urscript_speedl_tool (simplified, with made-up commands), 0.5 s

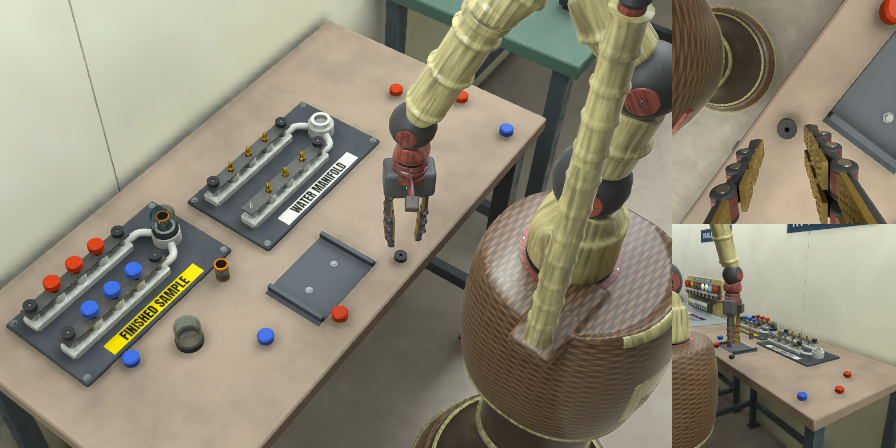R 126 1334 1138, 0 100 0, -100 0 -5, 40. Base. Camera 2297, 0 76 66, 100 0 0

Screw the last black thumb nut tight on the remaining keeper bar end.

speedl(in_tool([0.004, 0.008, 0.041, 0.00, 0.00, 0.00]), a=5)
rq_move(178)
set_base([0.000, 0.000, 0.000])
